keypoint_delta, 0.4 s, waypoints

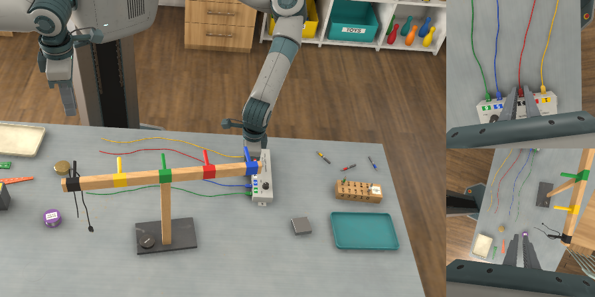R -304 826 843, 0 100 0, 17 0 -99, 13. L 169 1206 987, 0 100 0, 1 0 100, 18. Camera 2022, 6 75 66, 100 -8 0

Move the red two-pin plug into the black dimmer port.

R500500500500499500500499500 L495428499499499501499499501
